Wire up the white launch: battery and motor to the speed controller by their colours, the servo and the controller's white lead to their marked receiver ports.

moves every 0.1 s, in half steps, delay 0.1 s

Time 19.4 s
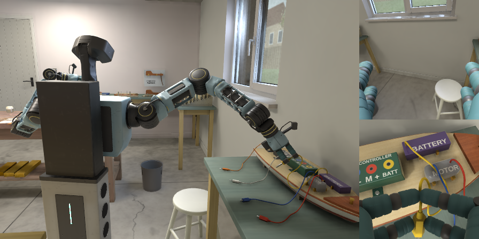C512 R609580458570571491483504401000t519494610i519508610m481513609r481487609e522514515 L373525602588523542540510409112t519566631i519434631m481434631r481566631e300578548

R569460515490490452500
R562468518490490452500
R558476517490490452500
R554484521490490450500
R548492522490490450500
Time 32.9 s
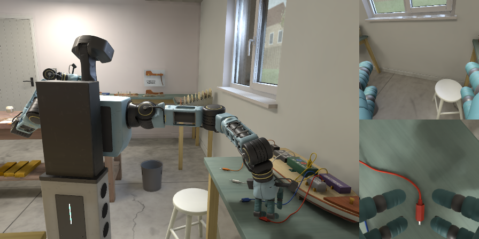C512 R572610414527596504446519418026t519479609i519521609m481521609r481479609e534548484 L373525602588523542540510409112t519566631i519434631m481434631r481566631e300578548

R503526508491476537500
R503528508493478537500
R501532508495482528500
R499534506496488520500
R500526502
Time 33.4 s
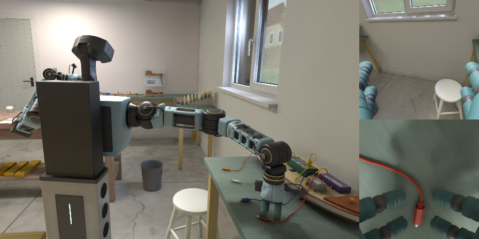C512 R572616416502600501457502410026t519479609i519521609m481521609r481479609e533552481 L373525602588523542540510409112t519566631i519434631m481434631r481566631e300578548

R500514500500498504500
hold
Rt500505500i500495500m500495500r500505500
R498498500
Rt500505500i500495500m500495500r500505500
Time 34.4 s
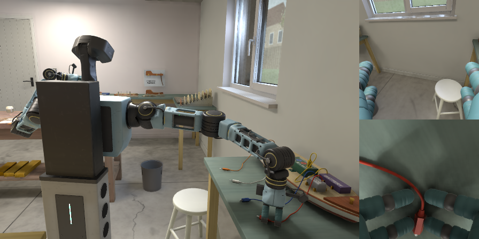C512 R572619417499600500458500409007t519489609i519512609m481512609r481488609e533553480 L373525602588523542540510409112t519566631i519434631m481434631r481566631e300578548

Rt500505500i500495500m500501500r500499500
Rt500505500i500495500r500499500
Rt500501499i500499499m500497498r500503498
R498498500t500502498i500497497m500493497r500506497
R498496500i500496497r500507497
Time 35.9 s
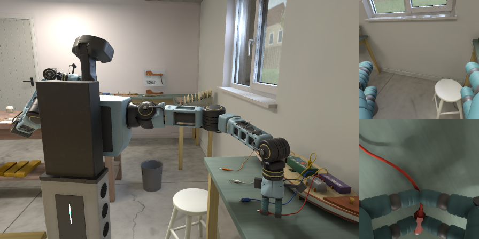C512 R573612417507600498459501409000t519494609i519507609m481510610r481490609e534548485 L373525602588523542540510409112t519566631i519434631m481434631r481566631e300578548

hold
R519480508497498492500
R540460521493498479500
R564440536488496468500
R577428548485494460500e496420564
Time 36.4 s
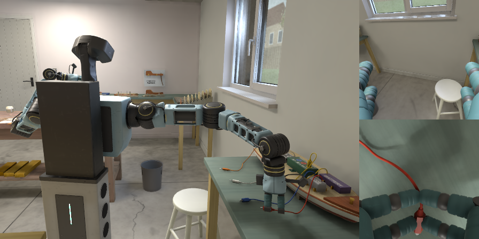C512 R578607419516599495460501408000t519494609i519507609m481510610r481490609e534543489 L373525602588523542540510409112t519566631i519434631m481434631r481566631e300578548

R584422553481494457500i500497498
R586422555481494455500
R584424555481494455500
R582428556481492455500
R579432560482492453500
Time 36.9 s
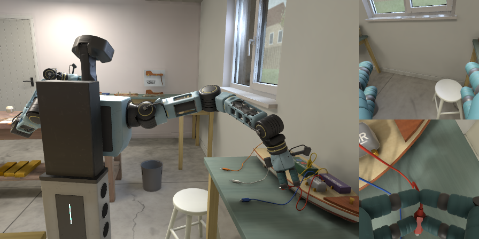C512 R597592430546587484465501406000t519494609i519507609m481510610r481490609e531528502 L373525602588523542540510409112t519566631i519434631m481434631r481566631e300578548

R577438562484492454500t500501499i500499499m500496498r500504498
R573442563484492454500
R571448565483492456500
R566454567481494455500
R562462570481494455500
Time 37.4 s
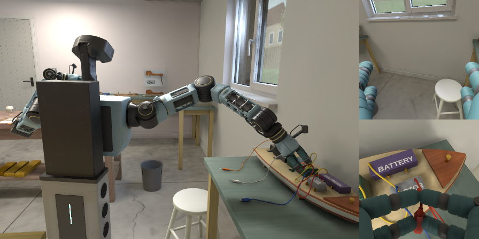C512 R613580444572565477471499404000t519494608i519507609m481510610r481490610e527521512 L373525602588523542540510409112t519566631i519434631m481434631r481566631e300578548

R556470571482494453500
R551476575484492454500
R547484576482492453500
R543492578482494453500
R537504577481494455500
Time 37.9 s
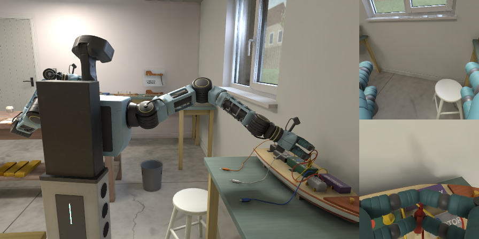C512 R625574460590535475475495403000t519494608i519507609m481510610r481490610e525528525 L373525602588523542541510409112t519566631i519434631m481434631r481566631e300578548

R531512578483494456500
R521520571485494460500t500500499i500499499
R516522562488494464500
R510520546491496473500
R506514535493496479500t500501500
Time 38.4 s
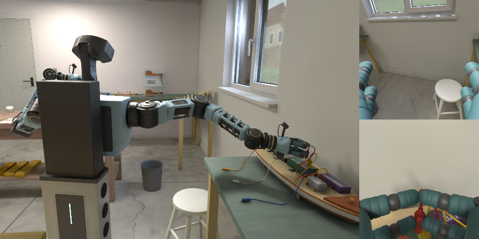C512 R630578475597507476477492403000t519493608i519507608m481510610r481490610e523548536 L373525602588523542540510409112t519566631i519434631m481434631r481566631e300578548

R502508518i500498499
hold
hold
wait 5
R496498498
hold
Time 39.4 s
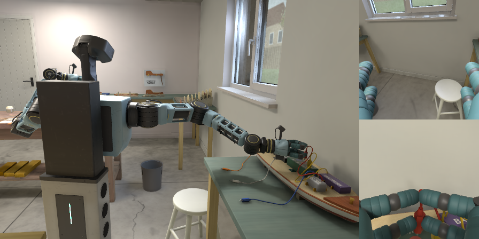C512 R631579478597502477477491403000t519494609i519507608m481510610r481490610e522553537 L373525602588523542540510409112t519566631i519434631m481434631r481566631e300578548

hold
hold
R498504500498500498500
R498510502
R498516502496500498500t500502498i500497498m500494496r500506496e500510498
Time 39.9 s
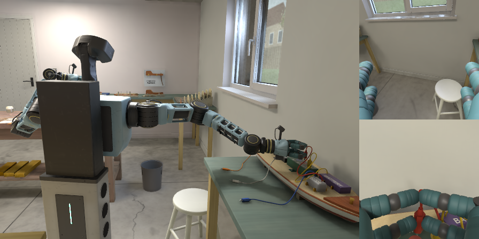C512 R630579478597501477477491403000t519494609i519507608m481510610r481490610e522554537 L373525602588523542540510409112t519566631i519434631m481434631r481566631e300578548

R498516502e500508498
R498516500t500502499
R498514500
R500510498
R500506498t500502499
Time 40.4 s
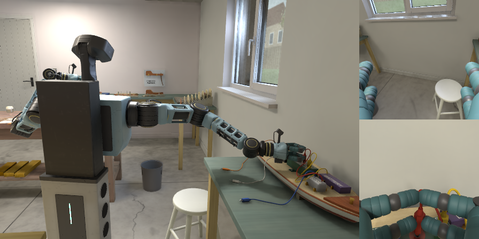C512 R630582478597500477477490403000t519494608i519506608m481510610r481490610e522555536 L373525602588523542540510409112t519566631i519434631m481434631r481566631e300578548

R500506498
hold
R502506498
R502506498
R502508496m500495497
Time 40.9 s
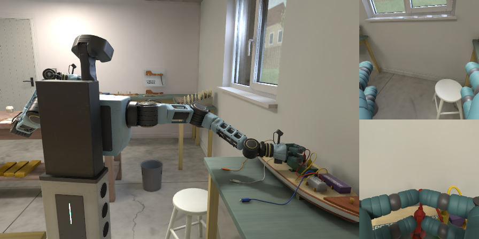C512 R630583479597500477477490403000t519494608i519506608m481510609r481490610e522556536 L373525602588523542540510409112t519566631i519434631m481434631r481566631e300578548

R502508496
hold
Rr500505497
hold
Ri500497498m500494497
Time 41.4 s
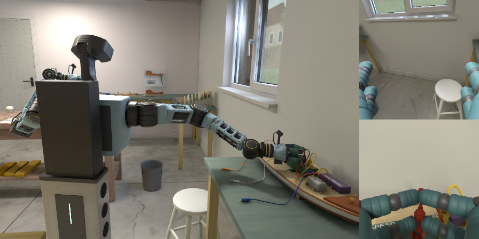C512 R630583478597500477477490403000t519494608i519506608m481509609r481490610e522556536 L372525602588523542540510409112t519566631i519434631m481434631r481566631e300578548

Rt500503498i500496497m500494496r500506496
Ri500495497m500493496r500507495
Ri500495496m500493495r500508495
Rt500504498i500494496m500492495r500508494
Rt500504497m500492494r500509493
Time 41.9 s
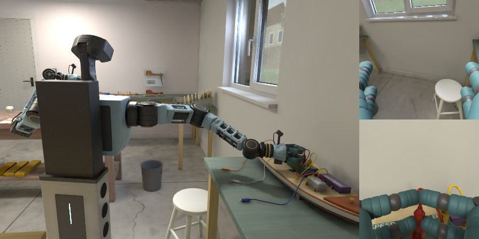C512 R630583478597500477477490403000t519495608i519506608m481509609r481490610e522556536 L372525602588523542540510409112t519566631i519434631m481434631r481566631e300578548

Ri500493495m500491494r500510493
Rt500504497m500490493
Rt500505496i500492494r500511492
Rm500489492
Ri500491493r500512491
Rt500506496m500488491r500513491
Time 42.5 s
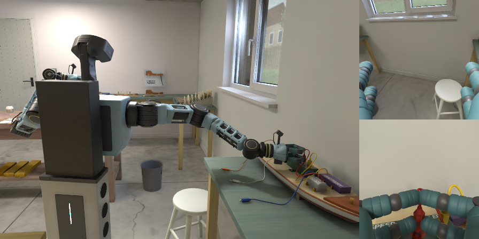C512 R630583479597500477477490403000t519495608i519506608m481509609r481490610e522556536 L372525602588523542540510409112t519566631i519434631m481434631r481566631e300578548

R502506496t500506495i500490492r500513490
R502508496m500487490r500514489
R504510497t500507495i500489491m500487489
R504512497m500486489r500515489
R505514495t500507494i500488490m500486488r500515487
R505516495t500508494m500485488r500516487
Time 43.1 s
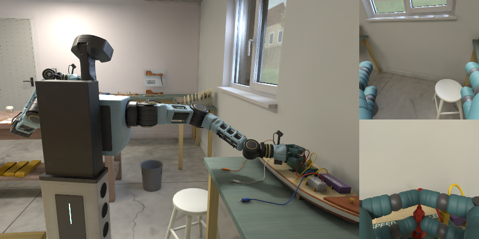C512 R630584479597500477478490403000t519495608i519506608m481509609r481490609e522556536 L372525602588523542540510409112t519566631i519434631m481434631r481566631e300578548

R505520495i500487489m500485487
R507522495t500508493m500484486r500517486
Rt500509493i500486488r500517485
hold
Rt500509492i500486487m500483485r500518484
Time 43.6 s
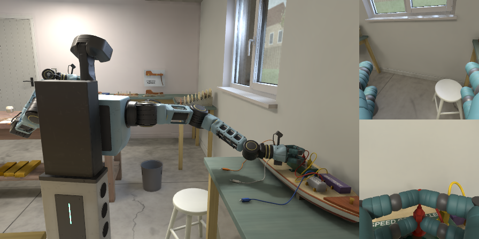C512 R630584479597500478478490403000t519495607i519505608m481509609r481490609e522557535 L372525602588523542540510409112t519566631i519434631m481434631r481566631e300578548

Ri500485487m500482484
Rt500510492i500485486r500519483
Rt500510491m500482482r500519482
Ri500484485
R502508496
R500496498
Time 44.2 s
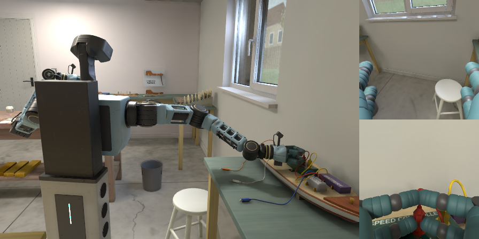C512 R630585479597500478478490403000t519496607i519505608m481509609r481490609e522557535 L372525602588523542540510409112t519566631i519434631m481434631r481566631e300578548

R498492498500502498500
hold
R498492498
hold
R498494498498500500500
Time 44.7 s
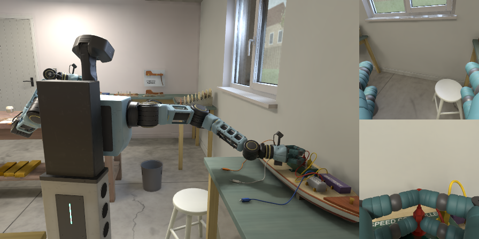C512 R630585479597500477477491403000t519496607i519505608m481509609r481490609e522556536 L373525602588523542540510409112t519566631i519434631m481434631r481566631e300578548

hold
hold
hold
hold
R498504498
R500512498
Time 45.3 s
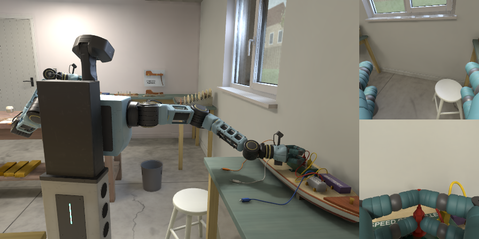C512 R630585479598500478478491403000t519496607i519505608m481509609r481490609e522556536 L373525602588523542540510409112t519566631i519434631m481434631r481566631e300578548

R500514498
R500512498500502500500t500510492i500485486m500482483
R500508498t500505495i500490491m500487488r500514488
R500504498t500496500i500501498m500498496r500503496
R500500498t500490501i500510501m500506499r500495499
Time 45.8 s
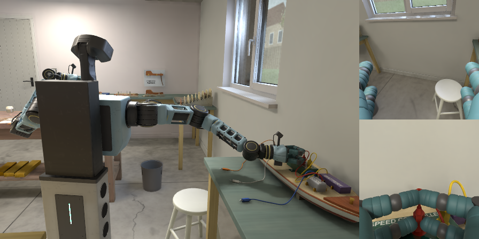C512 R630585479597500478478491403000t519495607i519505608m481509609r481490609e522557536 L372525602588523542540510409112t519566631i519434631m481434631r481566631e300578548

Rt500490502i500511502m500508500r500493500
R498498498m500508501r500493500
R492496501m500504501r500494501
R473488505500500502500m500501500r500495500
R455476507500500504500t500494500i500506500m500505500r500491500
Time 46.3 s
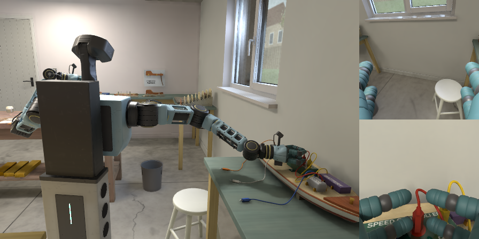C512 R629585478597500477477490403015t519484609i519516609m481517609r481484609e521556537 L373525602588523542540510409112t519566631i519434631m481434631r481566631e300578548

R444462495500496516500r500494500
R444458481501492528500t500496500m500504500r500498500e490412513 Le500500502
R448464465501490540500
R451476456502490547500
R449490453502488549500
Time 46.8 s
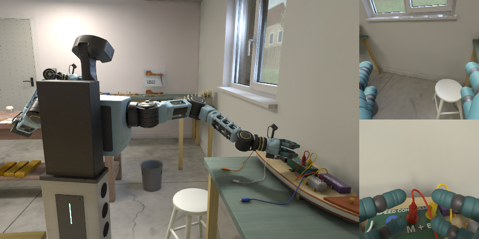C512 R619578477597516482484487402026t519479609i519521609m481521609r481478609e519540540 L373525602588523542540510409112t519566631i519434631m481434631r481566631e300578548

R445502455502488549500
R439514456502488549500
R433522455502488549500
R427532455502488549500
R423538454502488549500
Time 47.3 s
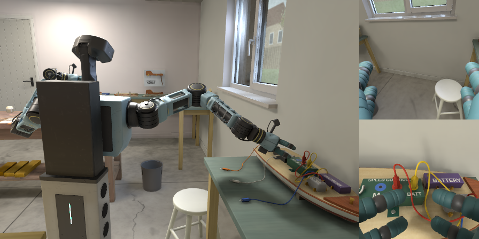C512 R607580468587548490497485401026t519479609i519521609m481521609r481479609e521529533 L373525602588523542540510409112t519566631i519434631m481434631r481566631e300578548

R419546454502488549500
R415550453502488549500
R409558454502488549500
R405562454502488549500
R403566452502488549500
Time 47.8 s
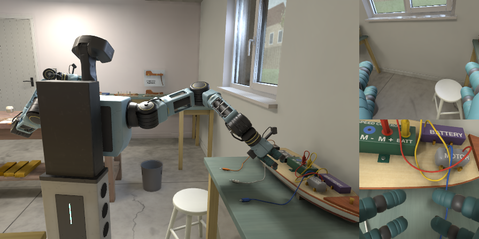C512 R590591459566575497511487401026t519479609i519521609m481521609r481479609e525530526 L373525602588523542540510409112t519566631i519434631m481434631r481566631e300578548

R403566452500488546500
R411562457501488542500
R420554462502490536500
R437542470501492528500
R454530478502496520500
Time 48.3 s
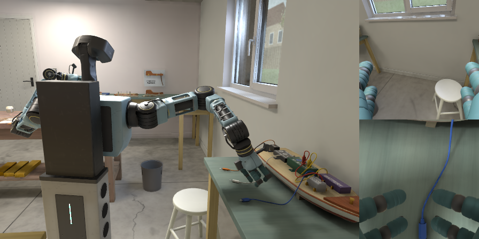C512 R571605450541591502522493403026t519479609i519521609m481521609r481479609e529534519 L373525602588523542540510409112t519566631i519434631m481434631r481566631e300578548

R473516487501498512500
hold
hold
R498500498
hold
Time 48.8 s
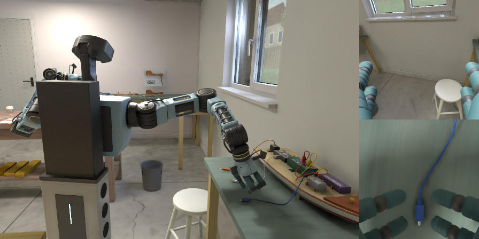C512 R566608448534594503523494403026t519479609i519521609m481521609r481479609e530535517 L373525602588523542540510409112t519566631i519434631m481434631r481566631e300578548

hold
hold
hold
R500500498
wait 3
R498508498499504512500
R499516496499508522500
R499526496500510534500
R501530494499512538500
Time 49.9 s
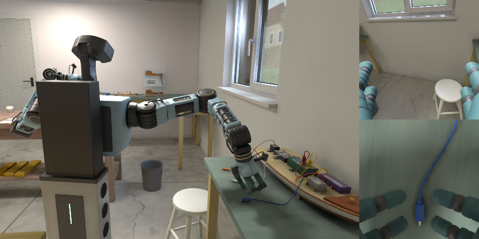C512 R566610448525597502521496402026t519479609i519521609m481521609r481479609e530536517 L373525602588523542540510409112t519566631i519434631m481434631r481566631e300578548

R501532494499512540500
R501534492499512538500
R499536494499510528500
R499534496498508518500
R498524498499504508500
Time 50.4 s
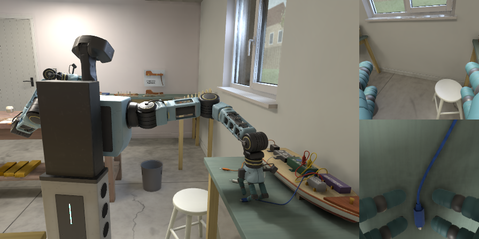C512 R566618447501600500513500401026t519479609i519521609m481521609r481479609e532541512 L373525602588523542540510409112t519566631i519434631m481434631r481566631e300578548

hold
hold
Rt500505500i500495500m500495500r500505500
hold
Rt500505500i500495500m500495500r500505500
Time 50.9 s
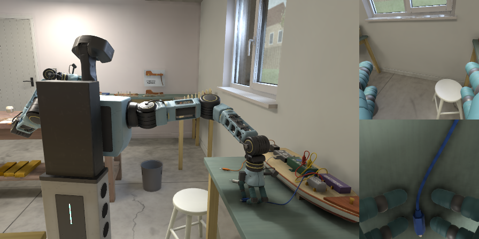C512 R566619447499600500513500401020t519483609i519518609m481518609r481482609e533541511 L373525602588523542540510409112t519566631i519434631m481434631r481566631e300578548

Rt500505500i500495500m500495500r500505500
Rt500505500i500495500m500495500r500505500
Rt500505500i500495500m500495500r500505500
Rt500505500i500495500m500495500r500505500
Rt500505500i500495500m500495500r500505500
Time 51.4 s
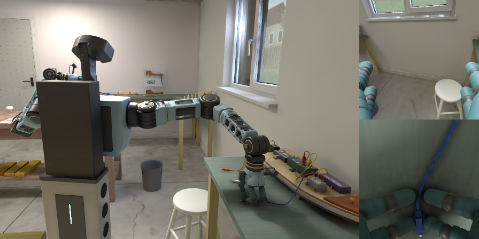C512 R566619447499600500513500401006t519490609i519512609m481512609r481488609e533541511 L373525602588523542540510409112t519566631i519434631m481434631r481566631e300578548

Rt500505500i500495500m500501500r500499500
Rt500505500i500495500m500501499
Rt500500499i500500499m500498499r500502499
Rt500501498i500497497m500494497r500506497
R498496498t500502498i500496497m500493497r500507497
R498492498
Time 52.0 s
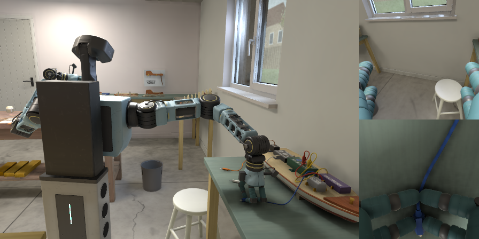C512 R566619447499600500513500401000t519494608i519507608m481511609r481489609e533541511 L373525602588523542540510409112t519566631i519434631m481434631r481566631e300578548

R498488498
R498482498500500498500
R498478498501500494500
R498472498499502490500
R498468498500504486500
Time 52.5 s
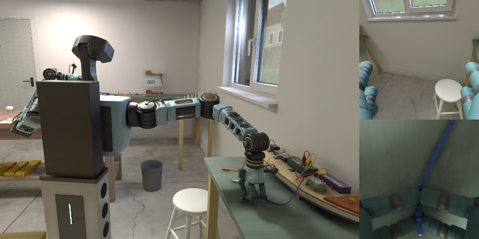C512 R566616447502600500512499401000t519494609i519507609m481511609r481489609e532540513 L373525602588523542540510409112t519566631i519434631m481434631r481566631e300578548

R498474498499502488500
hold
R498494498
hold
hold
R517486508499506492500
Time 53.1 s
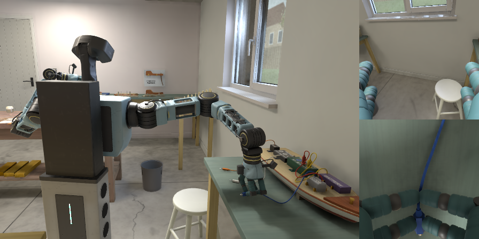C512 R566612447507600499512499401000t519494609i519507609m481511609r481489609e532539514 L373525602588523542540510409112t519566631i519434631m481434631r481566631e300578548

R536470517498514484500
R557452525497520473500
R569444531496526467500
R572440533496528463500i500497498
R574440533494530463500
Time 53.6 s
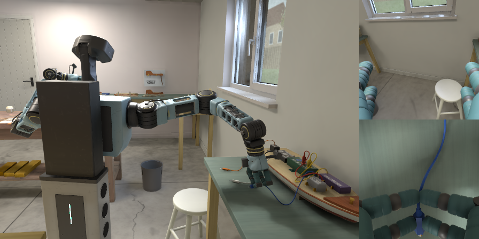C512 R577604452524597495497496400000t519494609i519507609m481511609r481489609e529537521 L373525602588523542540510409112t519566631i519434631m481434631r481566631e300578548

R573440531494530463500
R573442531493530463500
R571444531491530463500e474488545
R571444531489530462500
R569446533487528462500t500501499i500499499m500496498r500504498
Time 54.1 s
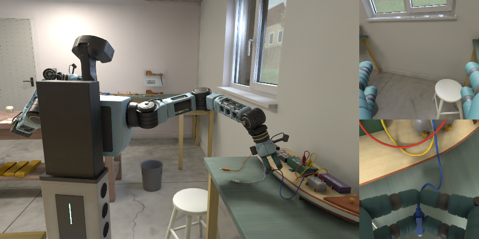C512 R593592458546587482474494404000t519494609i519507609m481511609r481489609e524534530 L373525602588523542540510409112t519566631i519434631m481434631r481566631e300578548

R569448533487526460500
R568452535485524460500
R568454537483522460500
R568456539483518460500
R566460540481512457500
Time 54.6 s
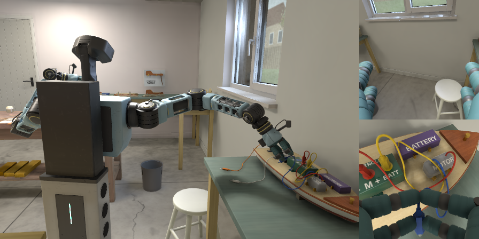C512 R608581465563569464456494410000t519494609i519507609m481511610r481489610e519538538 L373525602588523542540510409112t519566631i519434631m481434631r481566631e300578548

R563466542481506455500
R559472542481502455500
R555478543483496456500
R549486542483490456500
R543496542485484458500
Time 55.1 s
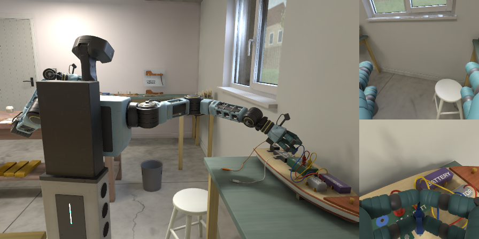C512 R621575475580541457454497411000t519494609i519507609m481511610r481489610e516547544 L373525602588523542540510409112t519566631i519434631m481434631r481566631e300578548

R538504539487480458500i500499499
R530510536489476460500
R524516533491474461500
R519518529494476465500
R513518526496478469500
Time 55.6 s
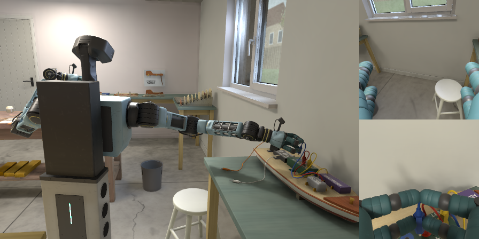C512 R628577483594513468468501405000t519494609i519508609m481511610r481489610e512577540 L373525602588523542540510409112t519566631i519434631m481434631r481566631e300578548

R508516519499482478500
R504514513498486484500t500502499i500496498m500494497r500506497
R503508506499492490500
hold
Rm500494496
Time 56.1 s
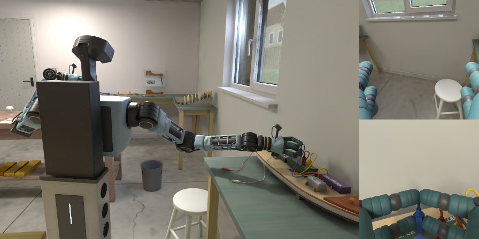C512 R630579486597502476476503403000t519495609i519507608m481510610r481490610e509590532 L373525602588523542540510409112t519566631i519434631m481434631r481566631e300578548

Rr500506496
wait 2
R496506498
R496514498
R496520498
R498520498
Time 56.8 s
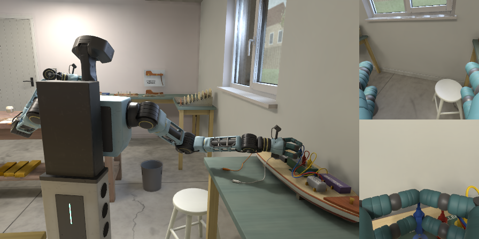C512 R630581486597502476476503403000t519494609i519507608m481510610r481490610e508591531 L373525602588523542540510409112t519566631i519434631m481434631r481566631e300578548

R498514498
R498508498
R498506498
R500506498
hold
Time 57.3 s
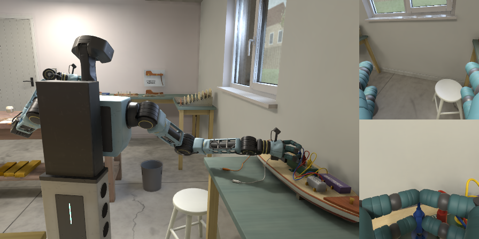C512 R629583486597502476476503403000t519494609i519507608m481510610r481490610e507592530 L373525602588523542540510409112t519566631i519434631m481434631r481566631e300578548

R502508498
hold
R502508498
Rr500505497
hold
hold
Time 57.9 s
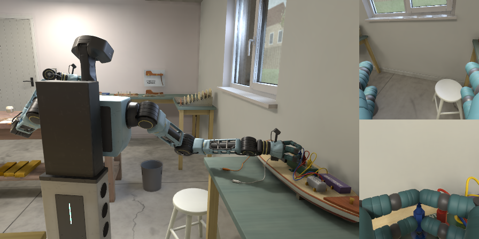C512 R629584486597502476476503403000t519494609i519507608m481509609r481490609e507593530 L373525602588523542540510409112t519566631i519434631m481434631r481566631e300578548

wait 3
R500506500
hold
R500506502
R500506502t500503498i500496497m500494496r500506496
Ri500495497
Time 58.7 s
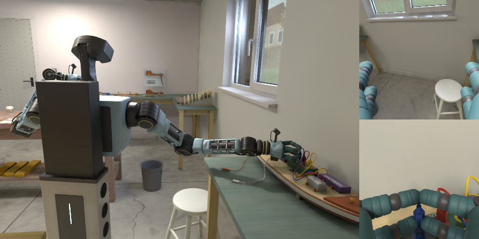C512 R629584486597502476476503403000t519495609i519507608m481510609r481490609e507593530 L373525602588523542540510409112t519566631i519434631m481434631r481566631e300578548

Ri500495496m500493495r500507495
Rt500504497i500494496m500492495
Rm500492494r500508494
Ri500493495m500491494r500509494
Rt500505496m500491493r500509493
Ri500492494m500490493r500510493
Rm500489492r500511492
R502506500t500505496i500491493
R502508498t500506496m500488491r500512491
R502510498t500506495i500490492
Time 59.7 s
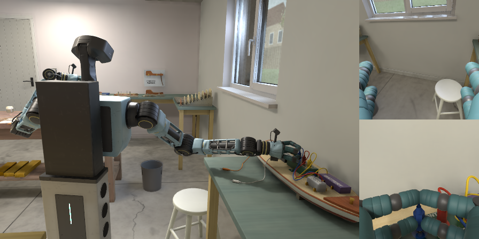C512 R629584486597502476476503403000t519495608i519506608m481510609r481491609e507593530 L373525602588523542540510409112t519566631i519434631m481434631r481566631e300578548

R502514498m500487490r500513490
R504516500t500507495i500489492
R504518500i500489491m500486489r500514489
R504520500t500507494i500488490m500486488r500514488
R504522500t500508494m500485488r500515488
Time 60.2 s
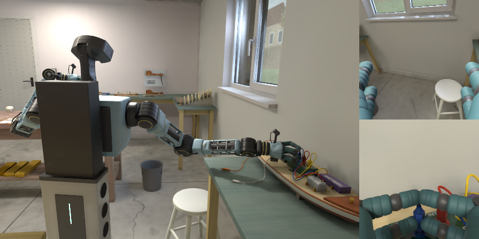C512 R629584486597501476476503403000t519496608i519506608m481509609r481491609e507594529 L372525602588523542540510409112t519566631i519434631m481434631r481566631e300578548

R506524501i500487489m500485487r500515487
Rt500508493m500484487r500516487
Rt500509493i500486488m500484486r500516486
Rr500517486
Rt500509493i500486488m500483485r500517485
